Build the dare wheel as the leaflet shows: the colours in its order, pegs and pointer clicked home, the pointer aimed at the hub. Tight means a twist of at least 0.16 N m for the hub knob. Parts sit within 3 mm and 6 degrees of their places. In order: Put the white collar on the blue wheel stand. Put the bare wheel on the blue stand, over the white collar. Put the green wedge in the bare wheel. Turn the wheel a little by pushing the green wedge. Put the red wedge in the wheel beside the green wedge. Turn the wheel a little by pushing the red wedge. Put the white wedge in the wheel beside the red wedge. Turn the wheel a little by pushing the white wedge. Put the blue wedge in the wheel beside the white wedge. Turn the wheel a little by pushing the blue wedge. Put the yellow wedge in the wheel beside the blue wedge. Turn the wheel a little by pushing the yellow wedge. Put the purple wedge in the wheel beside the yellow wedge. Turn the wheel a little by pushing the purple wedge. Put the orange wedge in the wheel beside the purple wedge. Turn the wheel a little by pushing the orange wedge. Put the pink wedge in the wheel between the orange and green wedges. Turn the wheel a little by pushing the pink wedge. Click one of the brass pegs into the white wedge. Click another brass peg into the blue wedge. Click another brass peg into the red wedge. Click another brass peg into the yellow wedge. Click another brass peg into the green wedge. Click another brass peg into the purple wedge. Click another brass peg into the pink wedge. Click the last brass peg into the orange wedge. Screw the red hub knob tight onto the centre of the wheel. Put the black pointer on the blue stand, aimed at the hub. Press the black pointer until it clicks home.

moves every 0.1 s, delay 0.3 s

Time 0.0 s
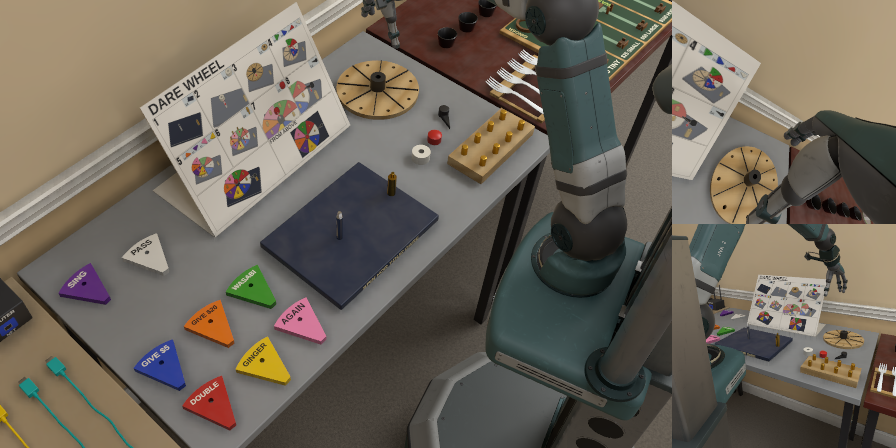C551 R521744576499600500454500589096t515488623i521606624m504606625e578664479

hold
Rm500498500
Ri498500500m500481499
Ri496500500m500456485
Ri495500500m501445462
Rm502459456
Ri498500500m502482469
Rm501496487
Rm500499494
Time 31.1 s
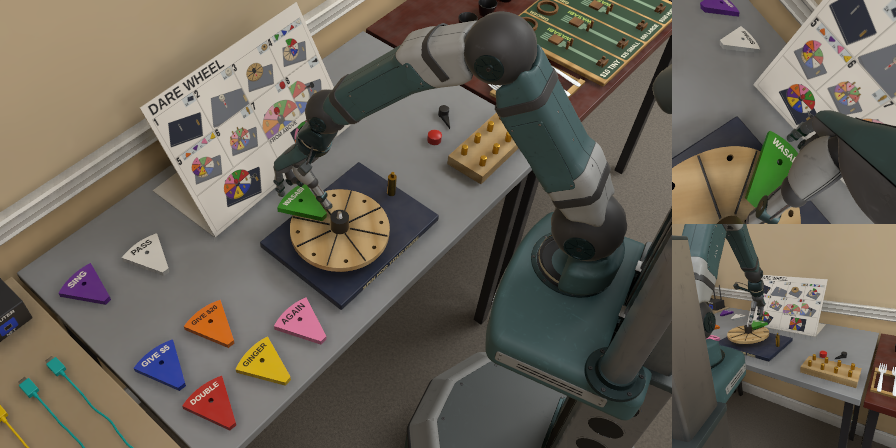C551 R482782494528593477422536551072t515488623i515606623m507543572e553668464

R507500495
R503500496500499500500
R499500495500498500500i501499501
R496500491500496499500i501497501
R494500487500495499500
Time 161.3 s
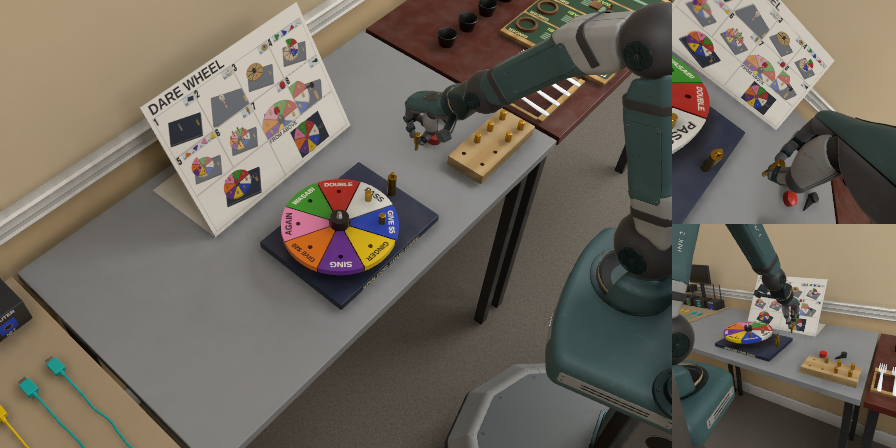C551 R533770520495600507431491572000t516536624i517559625m506544563e600658453

R447503470500488501500
R453507473500490500500
R470514483
R487518492500498501500
R496513496
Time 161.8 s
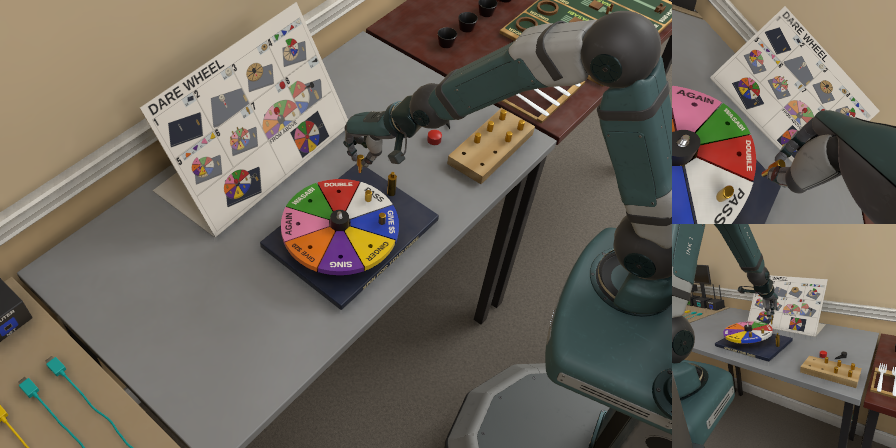C551 R505770505493600505417492555001t516536624i517559625m506545563e588662454

R499505498
hold
hold
R500501500
R500503500t503515495i501485495
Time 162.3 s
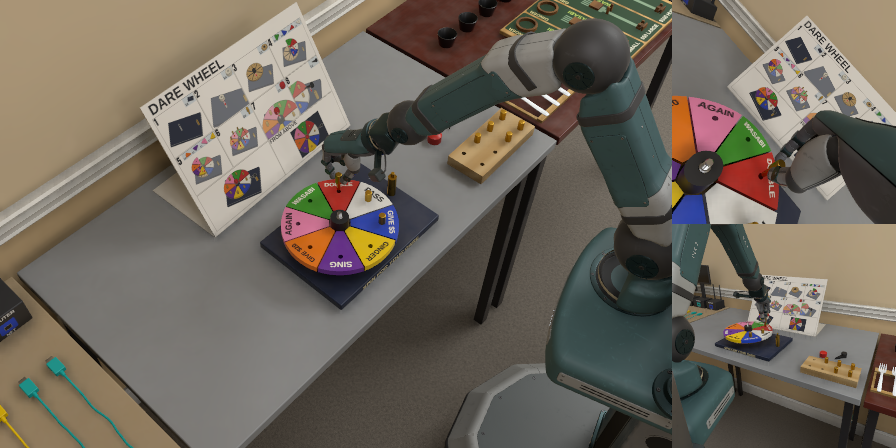C551 R499776502493600505415491552001t516536624i517559625m506545563e583664455

R500504500
R500505500
R501505500
R501504500
R500502500
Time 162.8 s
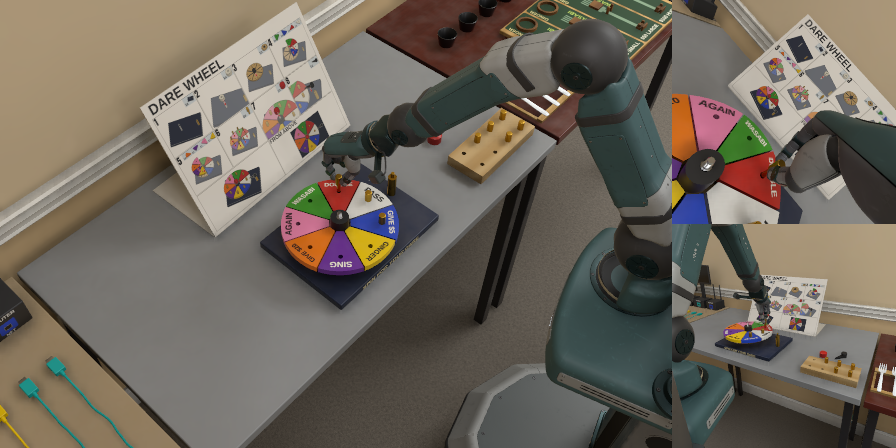C551 R499778502492600505415491552001t517536624i516559626m506545563e582665456

hold
hold
hold
R500503500t502523491i504477490
R500506501t503531486i506470485
R500508501t503531485i505469484
